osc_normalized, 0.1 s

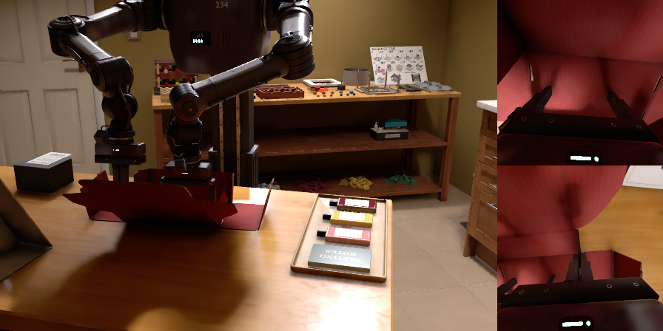R 557 -114 992, 15 1 -99, 5 -100 0, 3. L 473 27 925, 0 0 -100, 6 -100 0, 108. Base. Camera 1645 437 1445, -93 -20 -31, -21 98 0

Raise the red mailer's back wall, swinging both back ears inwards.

[-0.076, -0.001, -0.022, 0.009, -0.067, -0.005, 0.93, 0.000, 0.000, 0.000, 0.000, 0.000, 0.000, -0.97, 0.000, 0.000, 0.000]
